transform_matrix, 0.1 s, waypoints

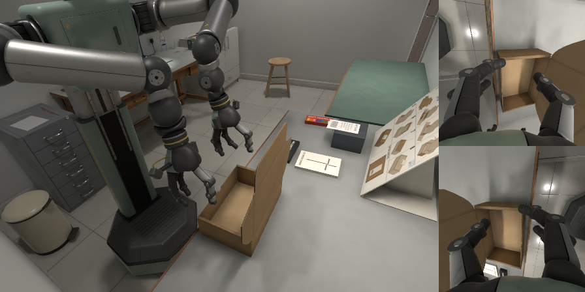R 653 -136 935, 31 -9 -95, -93 -21 -29, 102, tips 0 -50 145, 23 20 146, 0 70 147, -23 48 147. L 613 95 933, 30 4 -95, 94 13 30, 99, tips 0 49 145, 23 -19 146, 0 -69 146, -23 -47 147. Base. Camera 997 -396 1388, -56 60 -58, 77 64 -9
right matrix: 0.175 -0.934 0.312 0.653 -0.973 -0.213 -0.091 -0.136 0.151 -0.288 -0.946 0.935; gripper: 0.102; thumb: 0.000 -0.050 0.145; index: 0.023 0.020 0.146; middle: 0.000 0.070 0.147; ring: -0.023 0.048 0.147
left matrix: -0.136 0.944 0.301 0.613 0.991 0.130 0.041 0.095 0.000 0.304 -0.953 0.933; gripper: 0.099; thumb: 0.000 0.049 0.145; index: 0.023 -0.019 0.146; middle: 0.000 -0.069 0.146; ring: -0.023 -0.047 0.147
base: 0.000 0.000 0.000

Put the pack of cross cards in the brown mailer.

right matrix: 0.175 -0.934 0.310 0.653 -0.973 -0.212 -0.091 -0.136 0.151 -0.286 -0.946 0.935; gripper: 0.103; thumb: 0.000 -0.050 0.144; index: 0.023 0.020 0.147; middle: 0.000 0.069 0.146; ring: -0.023 0.046 0.147
left matrix: -0.136 0.944 0.300 0.613 0.991 0.130 0.041 0.095 -0.001 0.303 -0.953 0.933; ring: -0.023 -0.048 0.147
